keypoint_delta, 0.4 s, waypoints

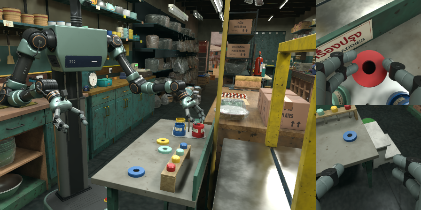R -326 296 875, 67 58 -47, -58 0 -81, 74, tips 0 -46 146, 12 45 146, -12 45 147. L 238 367 1222, 49 75 -45, -76 12 -63, 37, tips 0 30 146, 12 -25 146, -12 -23 147. Base. Camera 461, 1 23 97, 100 -3 0

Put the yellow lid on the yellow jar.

R500500500502500504497500497t500499500i500500500m500500500 L497494501494501494508499506t500505499i500491500m500489499 B500500500
